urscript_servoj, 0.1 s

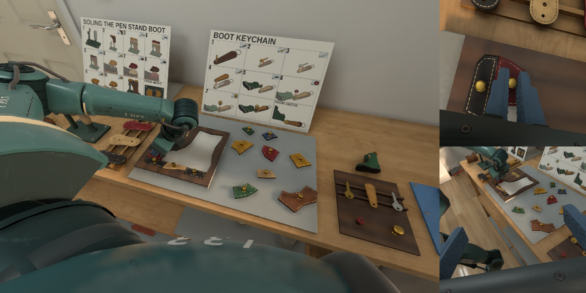R joints 71 108 -54 126 -15 63 -67, 300 -248 373, 20 91 -36, 98 -20 3, 110. L joints 72 69 -96 115 -122 104 154, 340 430 41, -15 57 -81, 97 25 0, 10. Torso joints 396. Base. Head 32 47. Camera 97 42 503, 58 36 -73, 53 -85 0
servoj([1.2350, 1.8822, -0.9439, 2.2068, -0.2601, 1.1047, -1.1770]) # right
rq_move(0) # right
servoj([1.2508, 1.2111, -1.6815, 2.0121, -2.1335, 1.8208, 2.6898]) # left
rq_move(232) # left
set_torso([0.396])
set_base([0.000, 0.000, 0.0000])
set_head([0.5611, 0.8230])

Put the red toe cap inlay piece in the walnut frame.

rq_move(197) # left
